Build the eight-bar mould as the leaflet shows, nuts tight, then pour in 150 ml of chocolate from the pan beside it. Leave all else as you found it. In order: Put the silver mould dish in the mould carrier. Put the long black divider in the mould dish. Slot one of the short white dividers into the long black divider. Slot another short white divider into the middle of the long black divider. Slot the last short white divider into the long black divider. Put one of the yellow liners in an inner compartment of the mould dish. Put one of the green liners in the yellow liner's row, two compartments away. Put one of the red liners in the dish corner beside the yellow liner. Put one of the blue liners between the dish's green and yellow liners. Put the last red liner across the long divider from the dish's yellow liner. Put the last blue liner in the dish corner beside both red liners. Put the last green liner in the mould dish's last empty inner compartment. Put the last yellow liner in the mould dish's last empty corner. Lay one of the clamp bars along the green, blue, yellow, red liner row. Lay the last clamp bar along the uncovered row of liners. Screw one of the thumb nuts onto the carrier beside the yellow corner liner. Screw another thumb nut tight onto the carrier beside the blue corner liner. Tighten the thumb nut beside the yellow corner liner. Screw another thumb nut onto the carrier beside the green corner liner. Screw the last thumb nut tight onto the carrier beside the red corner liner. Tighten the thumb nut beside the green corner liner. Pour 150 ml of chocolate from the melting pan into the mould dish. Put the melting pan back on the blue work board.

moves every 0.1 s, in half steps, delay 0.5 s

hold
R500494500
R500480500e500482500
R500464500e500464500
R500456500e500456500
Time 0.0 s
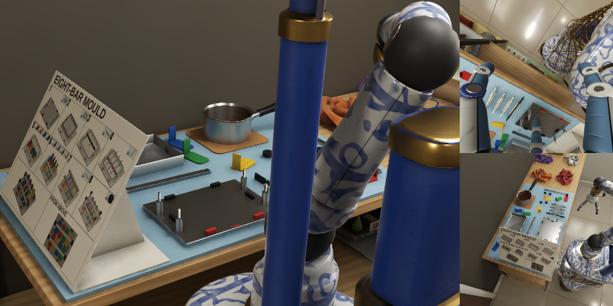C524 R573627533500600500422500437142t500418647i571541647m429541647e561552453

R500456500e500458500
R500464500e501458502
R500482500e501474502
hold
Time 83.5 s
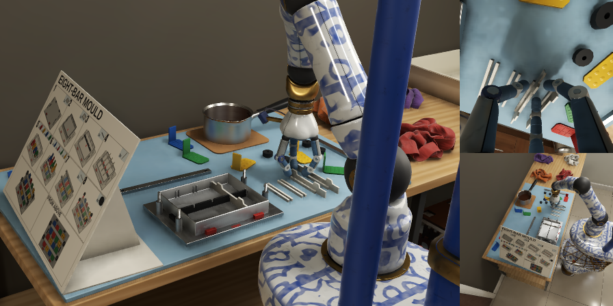C524 R542665597501600500582499557026t500478646i518510647m482510647e532549536

Rt500504500i495497500m504497500
Rt500506500i495497500m504497500
Ri495497500m505497500
R500496500500502500500t500503500i495497500m505497500
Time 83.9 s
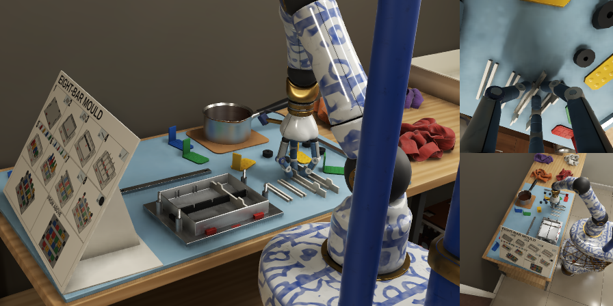C524 R542666597501600500582499557016t500483646i513508647m486508647e532549537

R500482500t500499499i495497499m505497499
R495464496t500503499i497498498m502498499
R477446483t500514493i486491490m514492491
R452438467t500524486i474484478m526485479
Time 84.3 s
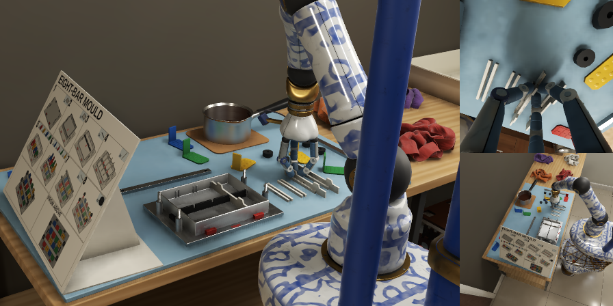C524 R542666597501600500582499557006t500488647i508505648m490506647e532549537

R428444453497500499500t500530480i467480468m533481469
R413456443t500528481i468480469
R409468439496498497500
R407474435
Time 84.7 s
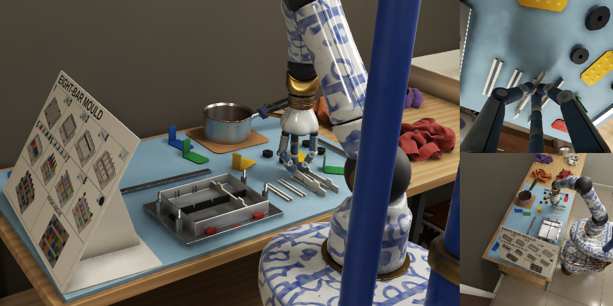C524 R540658595501600500582499557002t500488647i505504647m493504647e534545531

R403480437
R402486436497500499500e482500464
R405496436e473506469
R409506439e469512474
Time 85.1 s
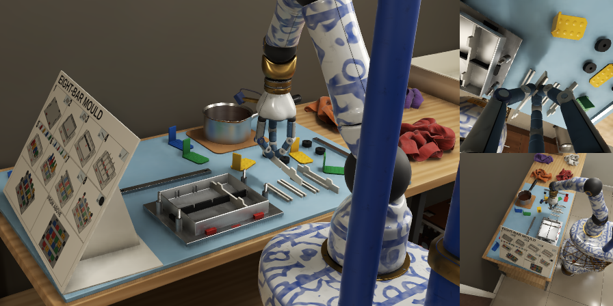C524 R522648584502600499582499557000t500490646i504504646m494504646e535540518

R427522451497500502500
R445536464
R471538482498500501500
R492532493
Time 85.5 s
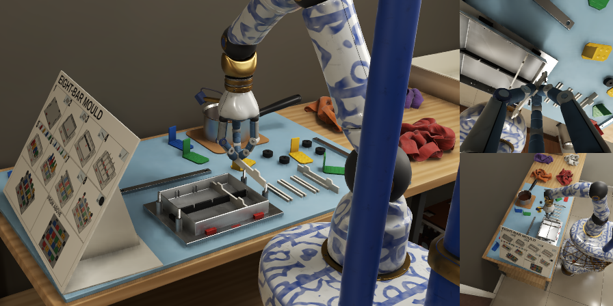C524 R501645570503600498582498557000t500490646i504504646m494504646e531540509

R500518500
hold
R500500500
hold
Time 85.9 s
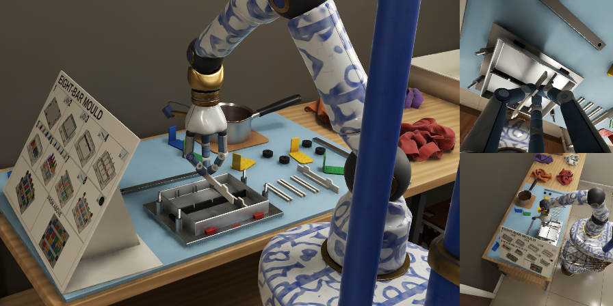C524 R489652561503600497582499557000t500490646i504504646m494504646e524543507

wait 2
R500500500494498497500
R502500499485498494500
R503502501482498492500
R503502501483496491500
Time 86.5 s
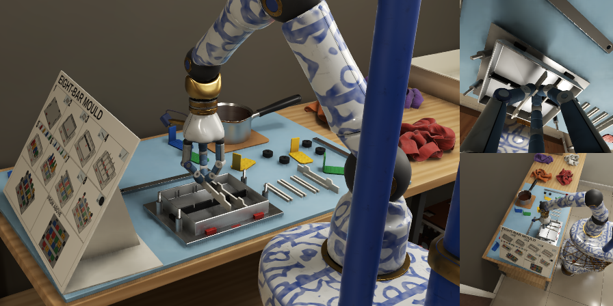C524 R488654561503600497582500557000t500490646i504504646m494504646e523544508

R500508500487498493500
R499514503491500496500
R497510506497500499500
R495506507
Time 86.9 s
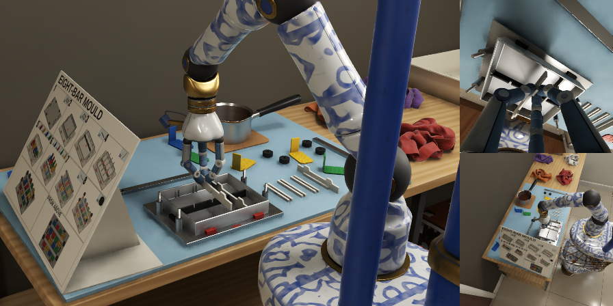C524 R489654561506599488581502558000t500490646i504504646m494504646e520546511

R497504504504500503500
R499504503507500505500
R500506500507500505500
R500508500505500504500
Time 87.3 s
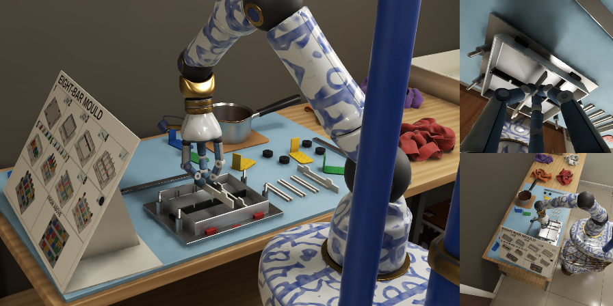C524 R489656562510598482581503559000t500490646i504504646m494504646e516550514

R500506500504502503500
R500504500
R501504502501498502500
R502504503501496502500
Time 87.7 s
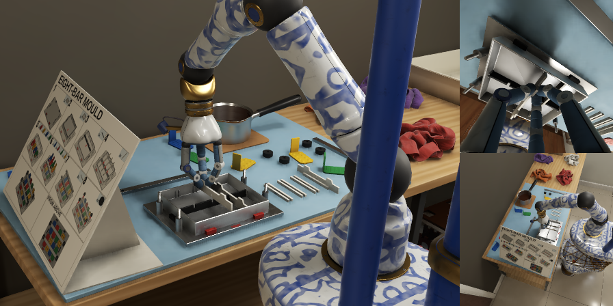C524 R488657562508599485581503559000t500490646i504504646m494504646e517549513

R501506502
R497508499502502499500
R497510499
R498510501501502502500
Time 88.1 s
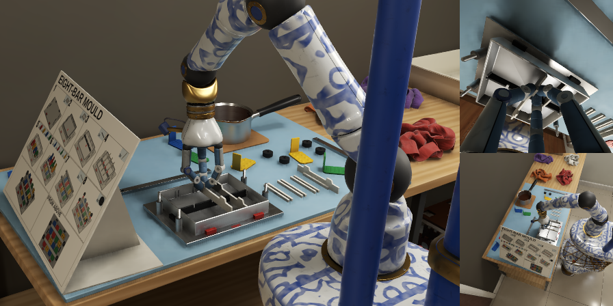C524 R489658562506599487580503559000t500491646i504504646m494504646e517548513

R498510501
R498510501
R498508501
R498506501
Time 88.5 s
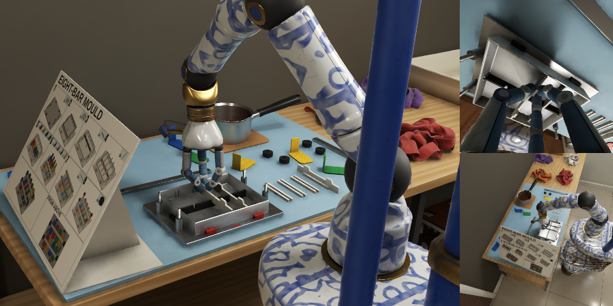C524 R489660562507599488580502559000t500491646i504504646m494504646e517549513

hold
hold
hold
R498500501t500514492i483489487m518489487
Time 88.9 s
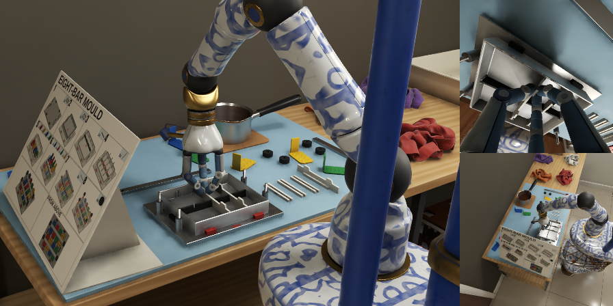C524 R489662562506599488581503559000t500491646i504504646m494504646e516549513

Rt500499500i499500500m501500500
Ri501500500m499500500
Rt500499500i501500500m499500500
Rt500499499i502500499m499500499
Rt500498499i502500499m499500499
Rt500494500i509503500m496502500
R500496500i510503500m495502500
R500490500t500498500i510502500m494502500
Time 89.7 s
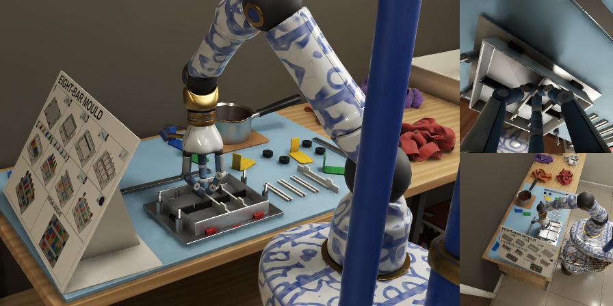C524 R489662562505599488581503559004t500488647i505506647m491506647e516549513

R499486503t500501500i510502501m497501500
R499480503i509501502
R499476503i503500501
R499484503i498499500
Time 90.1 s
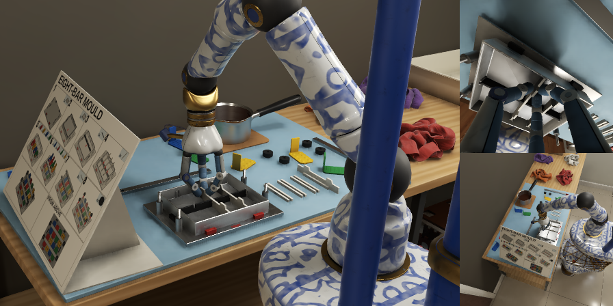C524 R489662562505599488581503559012t500483646i508508645m489507647e516549513

Ri496499500
R500500500
hold
R503496501t500496500i502502500m497502500
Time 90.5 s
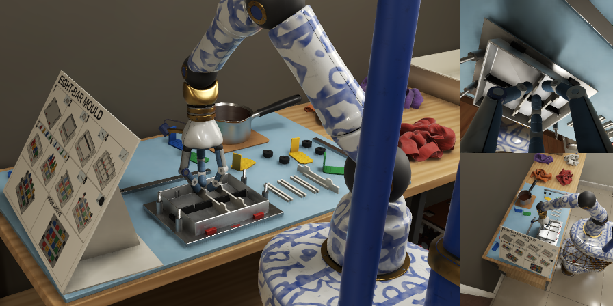C524 R488658562505599488581503559019t500484646i518509646m486508646e518548512

R509480509t500490500i507505500m492504500
R521464518502500499500t500486500i511507500m489507500
R548456533503500501500
R573458549504500503500
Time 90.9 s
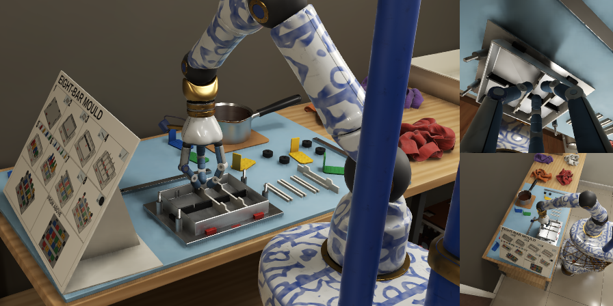C524 R488657562505599488581503559017t500484646i515508646m486508646e518548512

R591466559505502502500
R597476563505502502500m499500500
R602484564505502502500
R604488563507500501500
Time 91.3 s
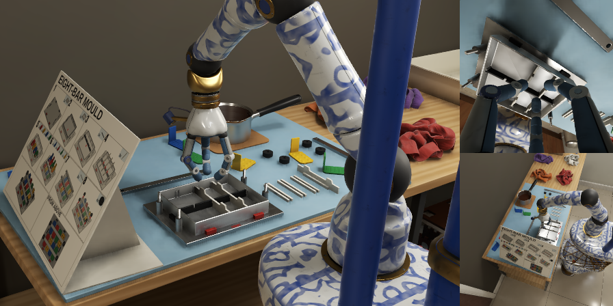C524 R494651566505599489581502559039t500472646i523514646m477514646e523545513

R603494561507500501500e517500527
R603500561505502502500
R601508562504502500500
R598516560507502501500
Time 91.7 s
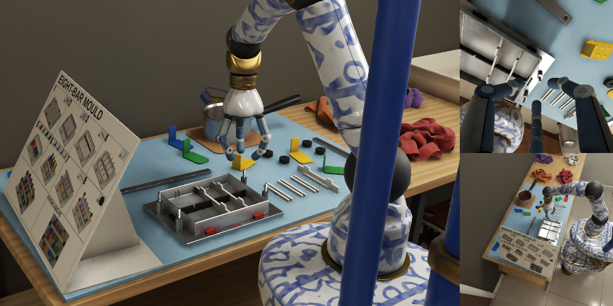C524 R515645580502600493581502558044t500470646i526515647m474515647e533541517

R580530549
R561540535504500500500
R532540521
R511532508
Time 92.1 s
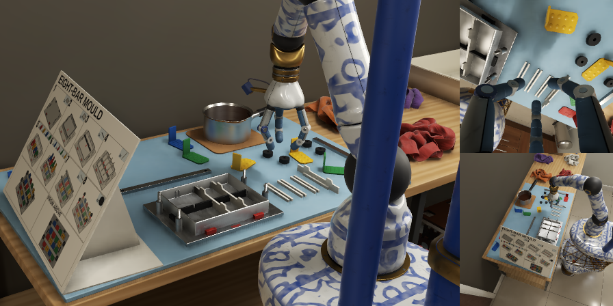C524 R537645594501600497582501557044t500470646i526515647m474515647e537542525

R502518499
R500506500
hold
hold
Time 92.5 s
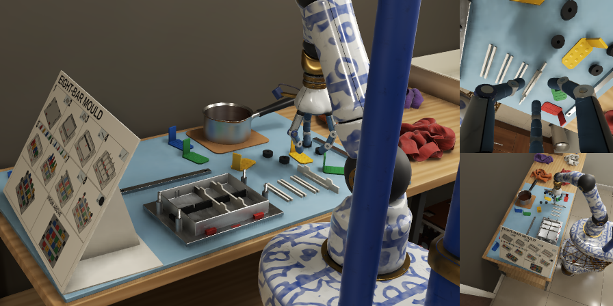C524 R551653602500600499582500557044t500470646i526515647m474515647e537546535

hold
R498516501t500502500i498498500m502499500
R495530503t500504500i496497500m504498500
R496536505t500504500
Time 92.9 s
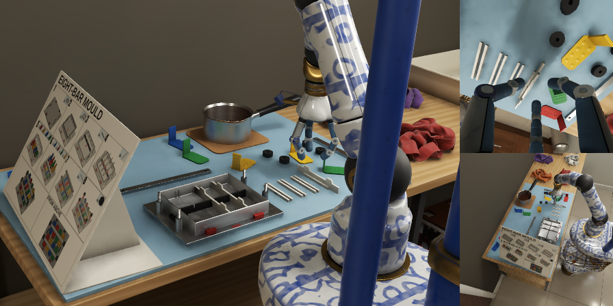C524 R551655602501600500582499557044t500470646i526515647m474515647e537546536

R497532504t500504500i496498500m504498500
R497526502t500504500i496498500m504498500
R498520501t500504500i496498500m504497500
R500514500t500504500i496498500m504497500
R500508500t500504500i496498500m504497500
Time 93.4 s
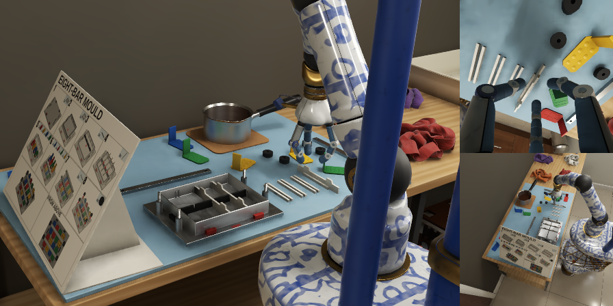C524 R550659602501600500582499557039t500472646i524513647m476514647e536549539

Rt500504500i496498500m504498500
Rt500504500i496497500m505498500
Rt500504500i496497500m505498500
R500500500t500504500i496497500m505497500
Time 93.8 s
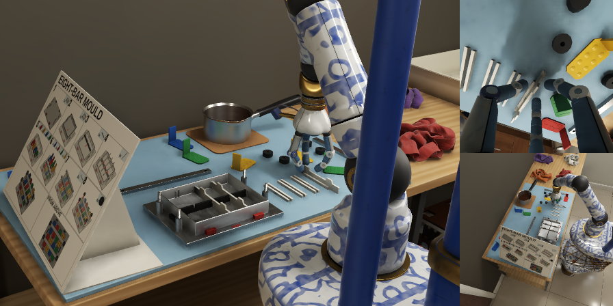C524 R550665603501600500582500557029t500477646i519511647m481511647e535551542

Rt500504500i495498500m505497500
Rt500504500i495498500m505497500
Rt500504500i495498500m505497500
R500496500t500504501i495497500m505497500
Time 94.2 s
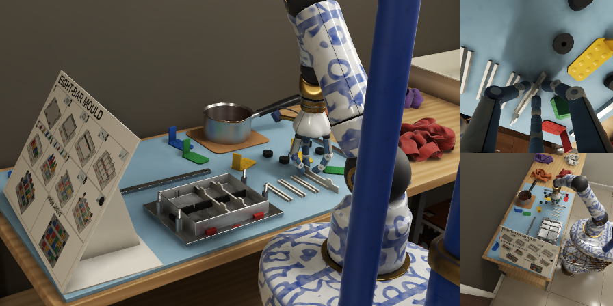C524 R550666603501600500582499557019t500482646i515508647m485509647e535551542

R499480498t500499500i495497499m501499499
R493460495t500502499i498498499m503498498
R467446477t500512493i486491490m515491490
R440442458t500523487i475485479m527484479
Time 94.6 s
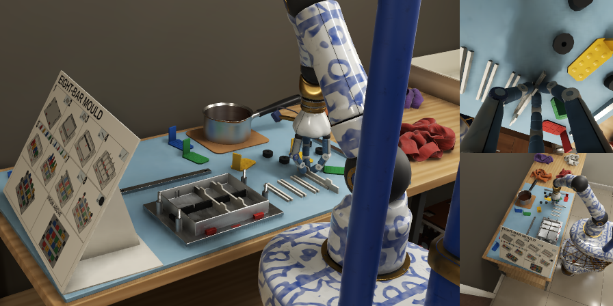C524 R550666603501600500582499557008t500487646i510506647m491506647e535551542

R419450445497500499500t500528481i469482469m533481469
R406460438i469482471
R398470433t500526482e491482434
R398476429497500499500
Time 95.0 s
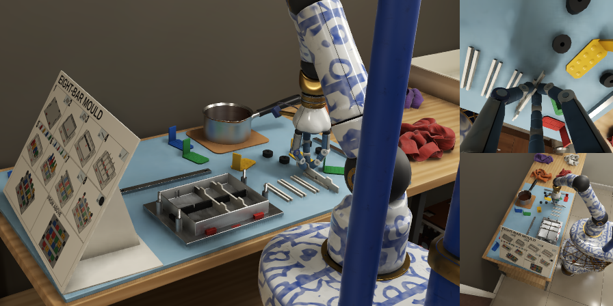C524 R549660602501600500582499557004t500487647i507504647m493505647e535547536

R399482430
R397484431497500499500
R397488431
R397494431497500499500
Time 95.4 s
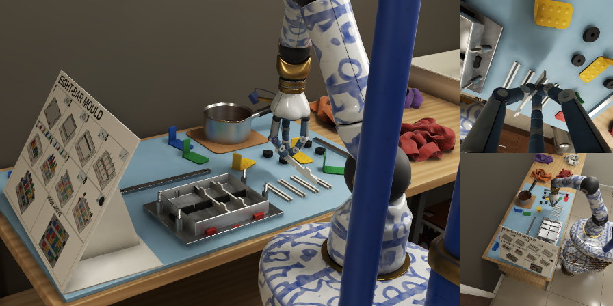C524 R530649590501600500582499557000t500490646i505504645m495504646e534541520

R398500433496500500500
R401508434
R417522441
R436532456498500501500
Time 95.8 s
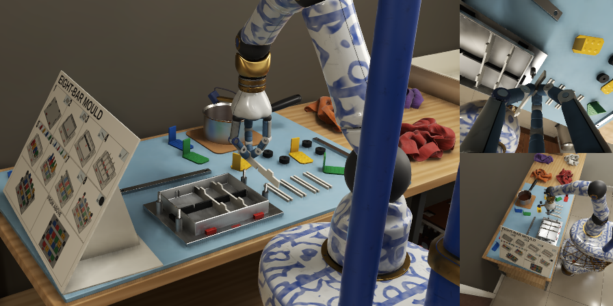C524 R507645574502600499582499557000t500490645i505504645m495504646e532540510

R461536476
R486534492
R500520500
R500506500
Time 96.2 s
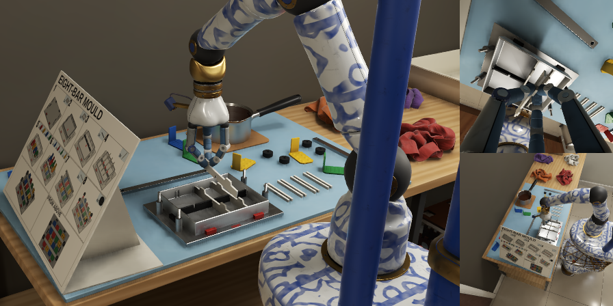C524 R486646560503600497582499557000t500490645i505504645m495504646e525543505

hold
hold
hold
hold
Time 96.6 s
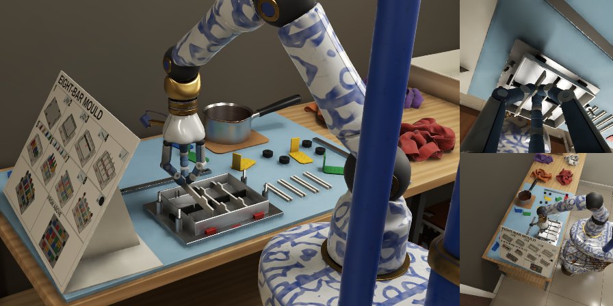C524 R479654555503600497582499557000t500490645i505504645m495504646e520546505

R503500501490502494500
R505502502482502487500
R506504503479504487500
R505502502480504488500
R504500503486502492500t500525483
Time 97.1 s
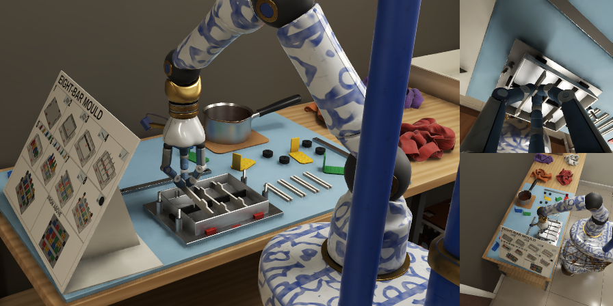C524 R479654555503600497582500557000t500490645i505504645m495504646e520546505

R501500502
hold
hold
hold
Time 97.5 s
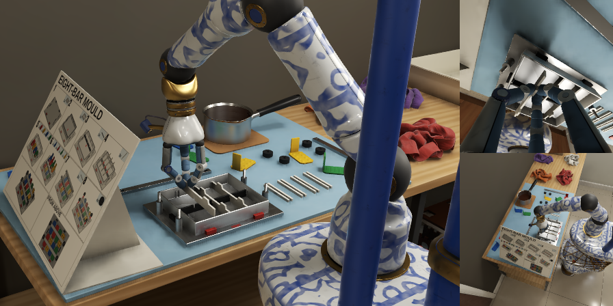C524 R480654555510598484583500555000t500490645i505504645m495504646e514550510

R499498498
R499500498501502497500
R499508498497502495500
R498514501495500496500e481516504
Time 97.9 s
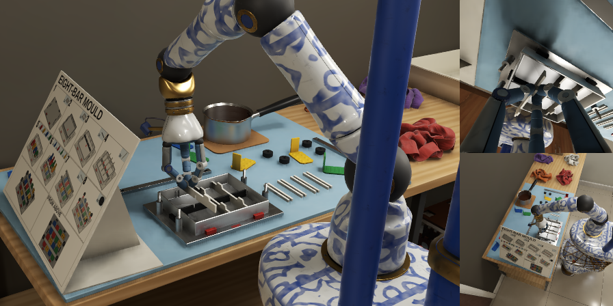C524 R480655555513597480584501555000t500490645i505503645m495504646e513551511

R497510506
R495504507501500502500
R497504506504500503500
R500504500506500503500
R502506499507500505500
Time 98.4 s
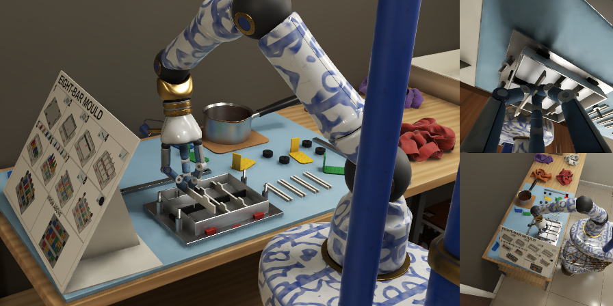C524 R480656555515596478584499554000t500490645i505503645m495504646e511553512

R502508499505500504500
R499506498504502503500
R499504498
R501502502501498502500
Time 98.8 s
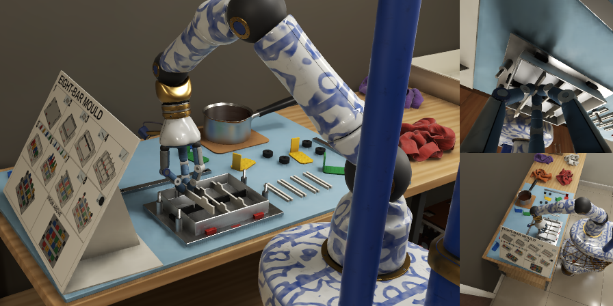C524 R479657555514597480584499555000t500490645i505504645m495504646e510553511

R504504503501496502500
R501506502
R499506498500502500500
R499508498
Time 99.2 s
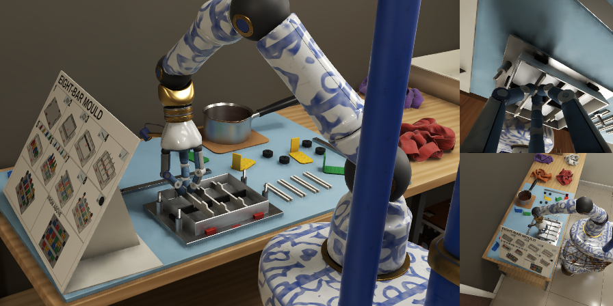C524 R479658555512598483584499554000t500490645i505504645m495504646e511552510

R500510500
R500512500503500501500
R500510500
R500506500500500500500
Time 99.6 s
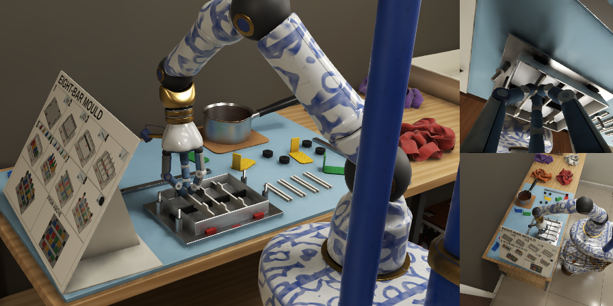C524 R480660555511598483584500555000t500490645i505504645m495504646e511552510

R500504500
hold
hold
hold
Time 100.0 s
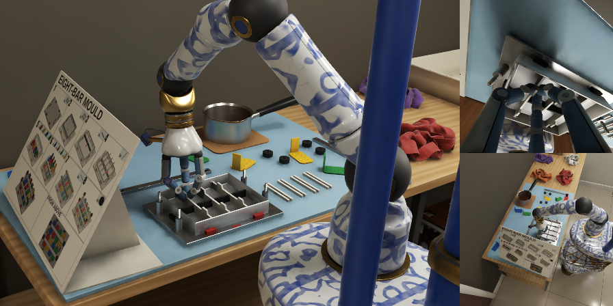C524 R480662555511598485584499554000t500490645i505504645m495504646e510553510

R500500500t500514493i483490488m517489488
Rt500500501i499500500m501500500
Rt500499500i501500500m499500500
Rt500499499i501501499m499501499
Rt500499499i501500499m499500499
Rt500498499i502501499m498501499
R500498500t500496500i502501500m498501500
